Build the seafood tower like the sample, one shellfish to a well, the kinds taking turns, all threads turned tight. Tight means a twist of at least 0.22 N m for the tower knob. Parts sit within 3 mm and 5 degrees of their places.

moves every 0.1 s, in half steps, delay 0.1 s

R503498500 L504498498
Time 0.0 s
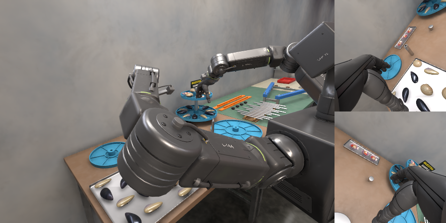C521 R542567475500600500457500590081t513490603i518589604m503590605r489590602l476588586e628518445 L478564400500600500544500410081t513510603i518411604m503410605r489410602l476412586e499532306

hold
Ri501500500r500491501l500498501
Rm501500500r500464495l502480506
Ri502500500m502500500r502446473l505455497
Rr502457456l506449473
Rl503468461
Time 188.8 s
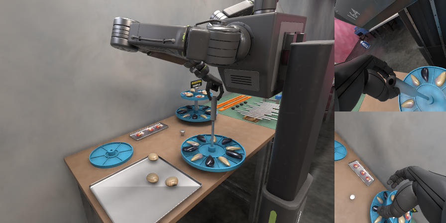C521 R540521504500600500421500561049t513509604i520570605m505570605r492534555l482533550e627459519 L550559450501600501400501499019t513477604i520445605m505446606r492465547l482465543e468491415

L500500497
L500500497
hold
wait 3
L501506498
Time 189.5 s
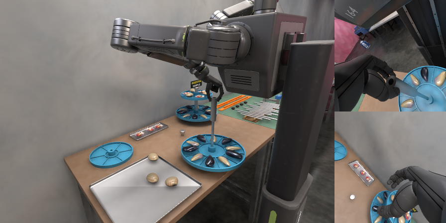C521 R540521504500600500421500561049t513509604i520570605m505570605r492534555l482533550e627459519 L550560450501600501400501499019t513477604i520445605m505446606r492465547l482465543e468492415

L501516498
L501530498
L501544496
L501560496
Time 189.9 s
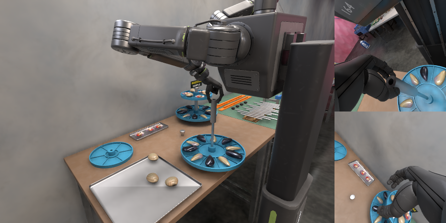C521 R541521504500600500421500561049t513509604i520570605m505570605r492534555l482533550e627459519 L550563451501600501400501499019t513477604i520445605m505446606r492465547l482465543e468493416

L501572498
L501586498
L503594497
L501596496
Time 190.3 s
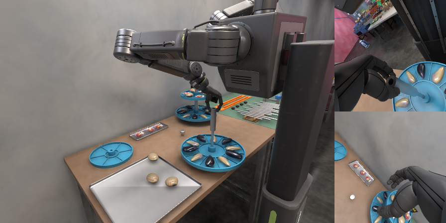C521 R540521504500600500421500561049t513509604i520570605m505570605r492534555l482533550e627459519 L550574451501600501400501499019t513477604i520445605m505446606r492465547l482465543e468500418

L501592496
L501580496
L503566497
L501550498
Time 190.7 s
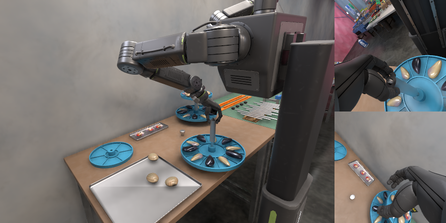C521 R540521504500600500421500561049t513509604i520570605m505570605r492534555l482533550e627459519 L550588450501600501400501499019t513477604i520445605m505446606r492465547l482465543e470510420

L501536498
L501524498
L501514498t501491498i499503499m500505498r500499500
Lt500497499i500501499m500502499
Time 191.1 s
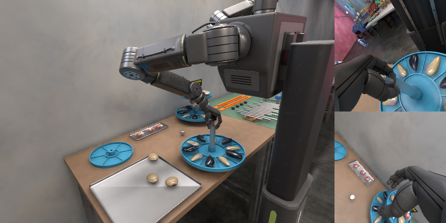C521 R540521504500600500421500561049t513509604i520570605m505570605r492534555l482533550e627459519 L550594450501600501400501499019t513477604i520445605m505446606r492465547l482465543e471515421

Lt500501500i500499500m500499500r500501500
Lt500501500i500499500r500501500
Lt500502500i500498500m500498500
Lt500502500i500497500m500497500
Lt500506500i500494500m500493500r500500501l500501501
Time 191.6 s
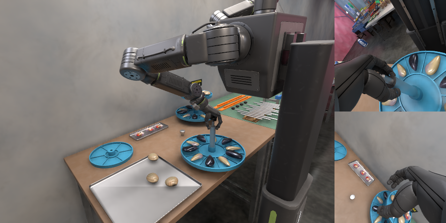C521 R541521504500600500421500561049t513509604i520570605m505570605r492534555l482533550e627459519 L550595450501600501400501499024t513480605i520443605m505444606r492465547l482465543e471515421

Lt500507500i500492501m500490500r500500503
Li500494500r500499504l500502504
Li500497500m500496499r500501505
Lr500501503
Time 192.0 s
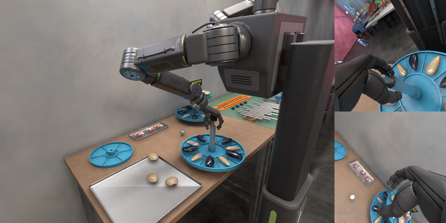C521 R541521504500600500421500561049t513509604i520570605m505570605r492534555l482533550e627459519 L550595451501600501400501499039t513486605i520435605m505434606r492465550l482467545e471515421

Lr500500502l501501502
Lr500500502l501501502
L501496496
L501492496r500500502l500500501
Ll500500501
hold
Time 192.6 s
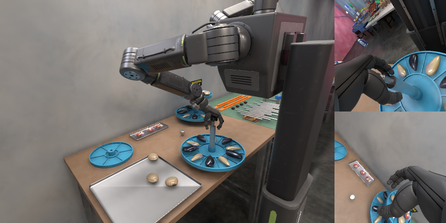C521 R541521504500600500421500561049t513509604i520570605m505570605r492534555l482533550e627459519 L550594450501600501400501499040t513487605i520435605m505434605r492466554l482468549e471515420

Ll500499501
L501498498
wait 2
L500482497
L498462496
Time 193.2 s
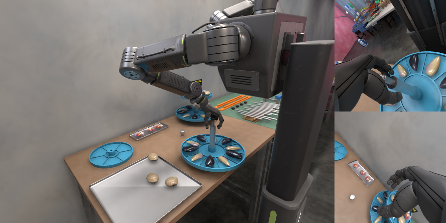C521 R541521504500600500421500561049t513509604i520570605m505570605r492534555l482533550e627459519 L550594450501600501400501499040t513487605i520435605m505434605r492466555l482467550e470514420

L494434495
L488412493
L474398491e475432459
Re496500502 L457394486e471430440
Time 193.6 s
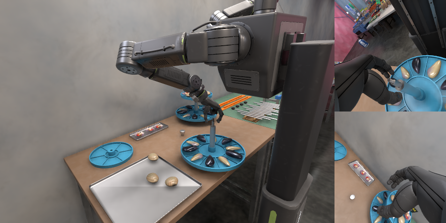C521 R541521504500600500421500561049t513509604i520570605m505570605r492534555l482533550e627459519 L549584450501600501400501499040t513487605i520435605m505434605r492466555l482467550e469509418

Re496500502 L437404479e467438417
L419422475497500500500
L402450471
L393472470
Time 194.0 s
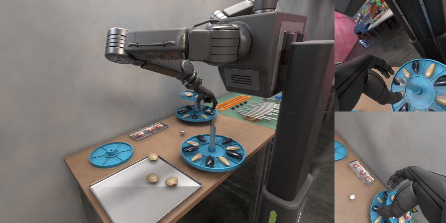C521 R541521504500600500421500561049t513509604i520570605m505570605r492534555l482533550e627459519 L539570447501600501400501499040t513487605i520435605m505434605r492466555l482467550e464499407

L393494470499500502500
L402508471
L418516477e496506432
L437516482
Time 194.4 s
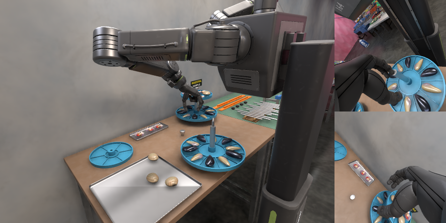C521 R540521504500600500421500561049t513509604i520570605m505570605r492534555l482533550e627459519 L523568443501600501400501499040t513487605i520435605m505434605r492466555l482467550e461499390

L460512488
hold
hold
hold
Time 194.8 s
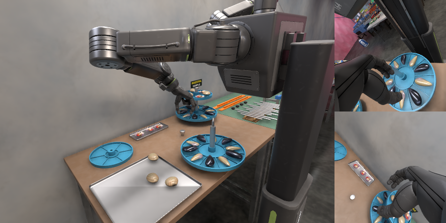C521 R540521504500600500421500561049t513509604i520570605m505570605r492534555l482533550e627459519 L517570441500600500400500499040t513487605i520435605m505434605r492466555l482467550e461500383

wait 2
B499501494
B498504484
B497507472
B497510460
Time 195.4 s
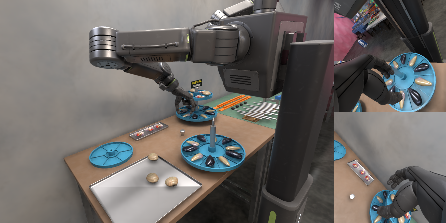C521 R542521504500600500422500562049t513509604i520570605m505570605r492534555l482533550e629459518 L517570442500600500400500501040t513487605i520435605m505434605r492466555l482467550e460500385

B496512450
B495515440
B493517433
B493519426
